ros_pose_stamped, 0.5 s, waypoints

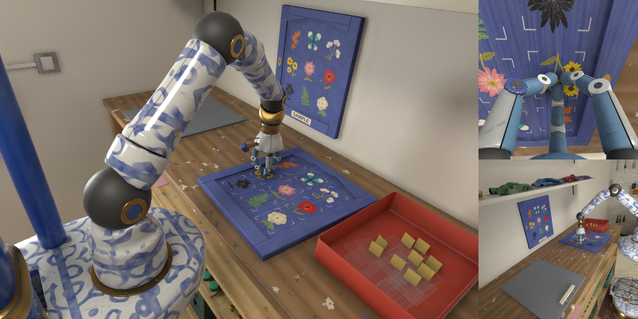R 544 151 30, 1 2 -100, 55 84 2, 6, tips 0 -10 146, 10 6 146, -10 4 146. Base. Camera -29 -462 593, 51 68 -53, 81 -59 3
pose: {position: {x: 0.5442, y: 0.1506, z: 0.0297}, orientation: {x: 0.285, y: 0.958, z: 0.011, w: 0.000}}
gripper: {position: 0.0056}
thumb: {thumb_x: 0.0000, thumb_y: -0.0101, thumb_z: 0.1459}
index: {index_x: 0.0097, index_y: 0.0062, index_z: 0.1464}
middle: {middle_x: -0.0098, middle_y: 0.0044, middle_z: 0.1461}
base: {forward: 0.0000, left: 0.0000, turn_left: 0.000}

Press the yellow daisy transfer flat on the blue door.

pose: {position: {x: 0.5443, y: 0.1426, z: 0.0209}, orientation: {x: 0.286, y: 0.958, z: 0.007, w: -0.001}}
gripper: {position: 0.0152}
thumb: {thumb_x: 0.0000, thumb_y: -0.0180, thumb_z: 0.1491}
index: {index_x: 0.0123, index_y: 0.0059, index_z: 0.1481}
middle: {middle_x: -0.0143, middle_y: 0.0055, middle_z: 0.1482}
base: {forward: 0.0001, left: 0.0000, turn_left: 0.000}
